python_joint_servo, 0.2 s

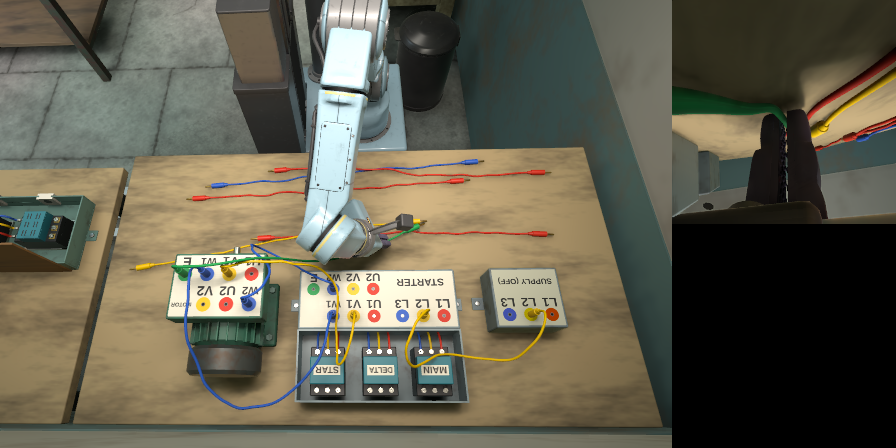R joints 97 28 -3 96 4 94 17, 81 -464 18, 55 22 -81, -36 93 0, 2. Torso joints 292. Base. Camera 13 -753 779, -3 40 -92, 100 -1 -4
arm.servo_j([1.697, 0.486, -0.056, 1.683, 0.067, 1.648, 0.298])
arm.gripper.move(0.002)
torso.move(0.292)
base.move(0.000, 0.000, 0.000)

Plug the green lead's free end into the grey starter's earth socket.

arm.servo_j([1.730, 0.475, -0.025, 1.646, 0.062, 1.709, 0.321])
arm.gripper.move(0.000)
torso.move(0.291)
